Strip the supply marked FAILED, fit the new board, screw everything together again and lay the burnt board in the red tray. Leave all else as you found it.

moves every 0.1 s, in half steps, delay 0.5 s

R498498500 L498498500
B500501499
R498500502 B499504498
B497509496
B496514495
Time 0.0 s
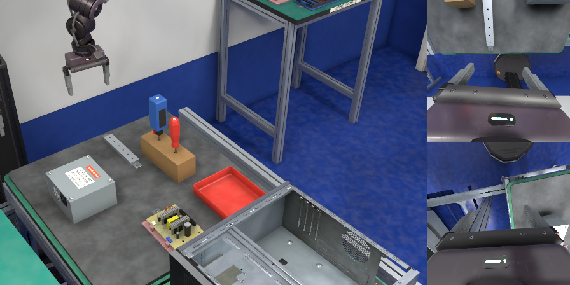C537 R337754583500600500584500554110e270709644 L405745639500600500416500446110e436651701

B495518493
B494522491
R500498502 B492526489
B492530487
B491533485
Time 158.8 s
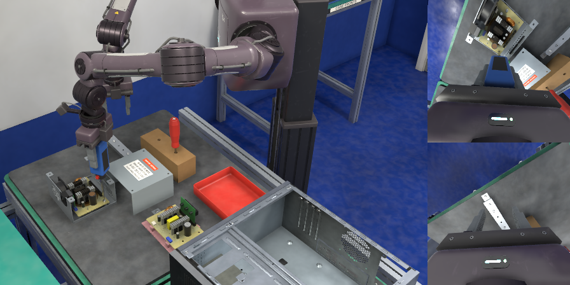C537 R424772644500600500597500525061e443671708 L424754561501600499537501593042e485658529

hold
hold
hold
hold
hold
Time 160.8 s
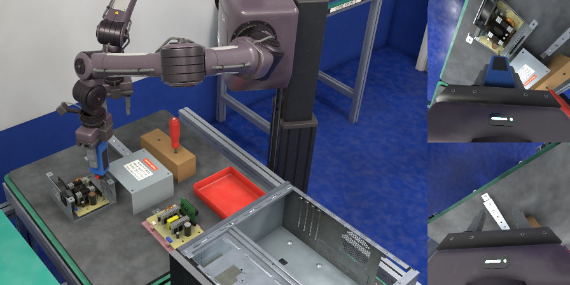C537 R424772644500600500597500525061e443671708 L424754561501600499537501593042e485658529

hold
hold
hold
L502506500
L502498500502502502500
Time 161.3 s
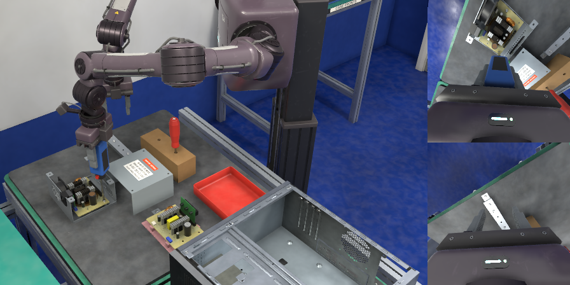C537 R424772644500600500597500525061e443671708 L424754561501600499537501593042e485658529

L502496500502510502500
L502494502500516502500
L502482504500512502500
L502466504
L504444502
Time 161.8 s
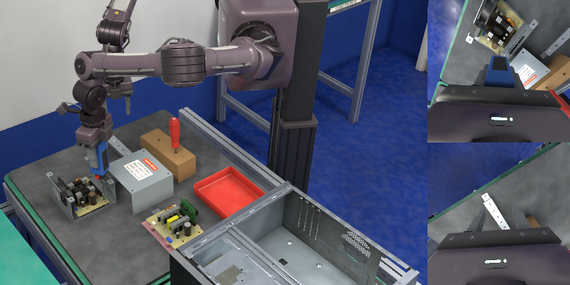C537 R424773644500600500597500525061e443671708 L424754561501600499537501593042e486658529

L504430502
L502426504e504466516
L494430506498498500500
L476446516498492500500
L454466529500484500500e459474555
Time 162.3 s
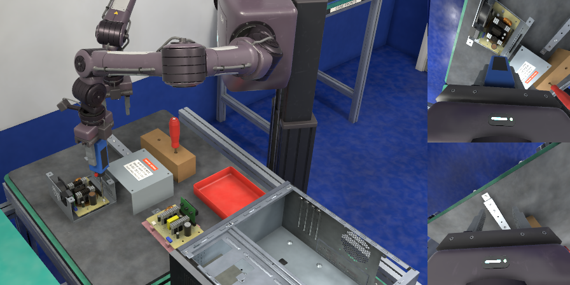C537 R424772644500600500597500525061e443671708 L424749561500600500545500589042e488655528

L429482543500476500500e441482577
L413490549500470500500e429502589
L415500551500470500500e427520591
L425506547500472502500e437526587
R504498500 L447510533500480502500
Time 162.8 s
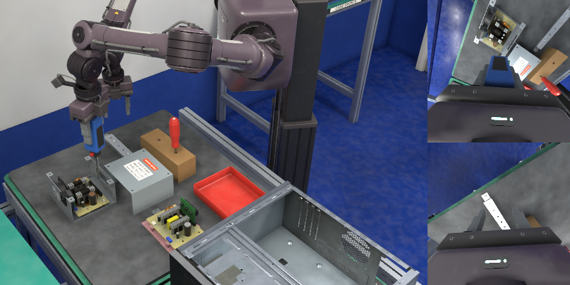C537 R424772644500600500597500525061e443671708 L420732563500600500541500591042e486647535

L470510520500488502500
L488504506500494502500
L500500500
hold
hold
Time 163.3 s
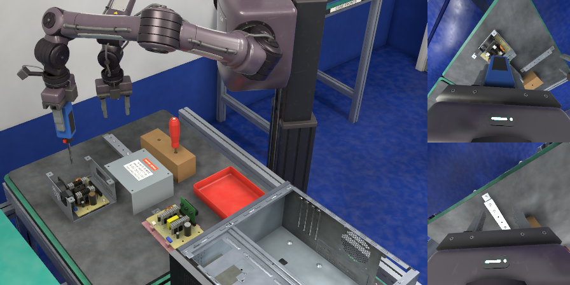C537 R424773644500600500597500525061e443671708 L398732575501600500516500599042e469650556

hold
hold
hold
hold
hold
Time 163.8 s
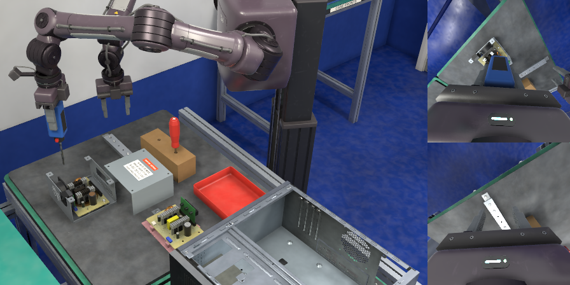C537 R424772644500600500597500525061e443671708 L395734576500600500512500599042e468652558

L504498498
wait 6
L506518500
L504542500
L504556500
L502554500
L504542500
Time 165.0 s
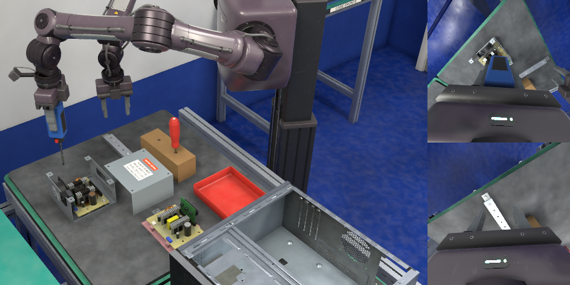C537 R424772644500600500597500525061e443671708 L395734576500600500512500599042e468652558

L504524500
L504508502
L506500502
hold
hold
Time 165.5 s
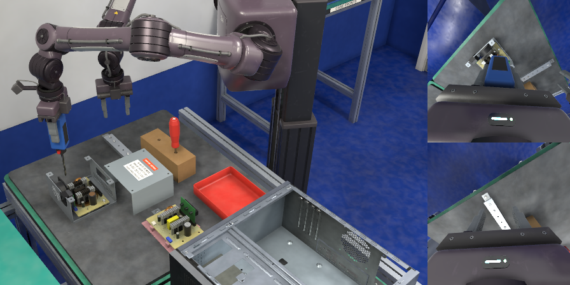C537 R424773644500600500597500525061e443671708 L395747576501600500512500599042e466659556

hold
hold
hold
L504508500
L504522500
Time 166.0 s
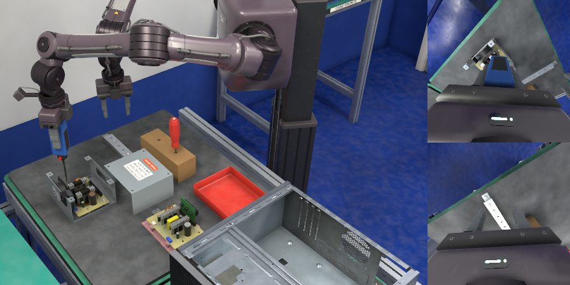C537 R424772644500600500597500525061e443671708 L395749576500600500512500599042e466660555

L502524500
L502518502
L504516502
L502514500
L502514500
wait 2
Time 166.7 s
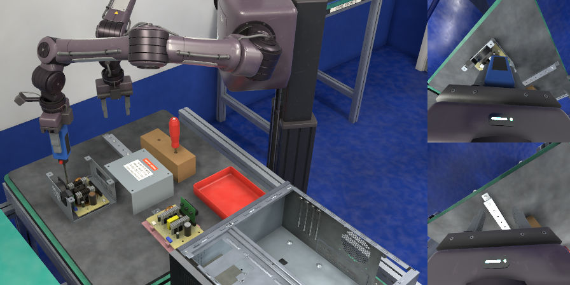C537 R424772644500600500597500525061e443671708 L395754576500600500512500599042e465663556

L502512500500500500500
hold
hold
hold
L502512498
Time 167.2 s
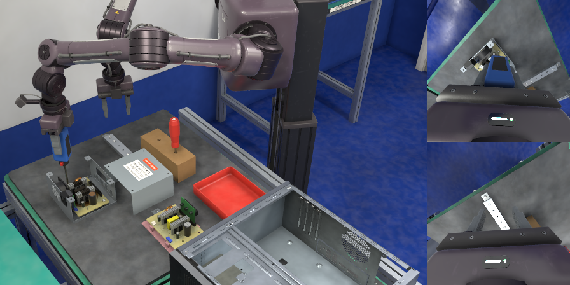C537 R424772644500600500597500525061e443671708 L395755576501600500512500599042e464663556

hold
hold
L504512500
hold
hold
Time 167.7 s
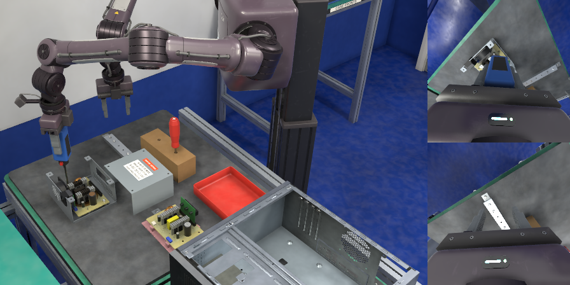C537 R424772644500600500597500525061e443671708 L395755576501600499512501599042e464663557

hold
L502512500
hold
hold
L504512498
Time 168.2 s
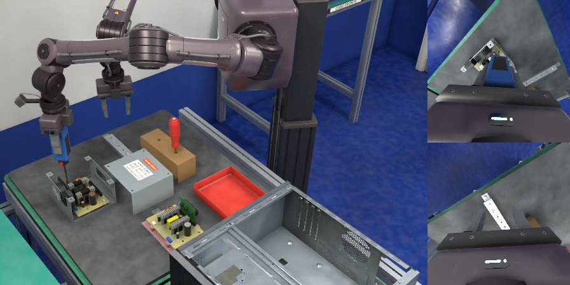C537 R424772644500600500597500525061e443671708 L395754576501600499512501599042e464663557

hold
hold
hold
hold
hold
